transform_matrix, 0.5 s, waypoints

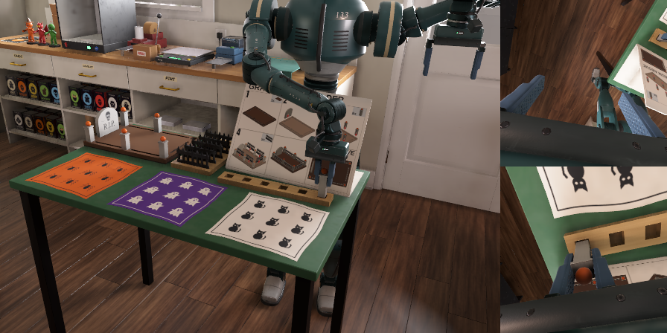R 502 75 68, 0 -1 -100, -16 -99 1, 25. L 374 371 373, 0 0 -100, 0 -100 0, 110. Base. Camera 1658 127 634, -88 -21 -42, -24 97 2
right matrix: 0.987 -0.162 -0.004 0.502 -0.162 -0.987 -0.007 0.075 -0.003 0.007 -1.000 0.068; gripper: 0.025
left matrix: 1.000 0.001 0.000 0.374 0.001 -1.000 0.000 0.371 0.000 0.000 -1.000 0.373; gripper: 0.110
base: 0.000 0.000 0.000

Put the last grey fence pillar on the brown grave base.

right matrix: 0.985 -0.170 -0.001 0.503 -0.170 -0.985 -0.006 0.076 0.000 0.006 -1.000 0.138; gripper: 0.000
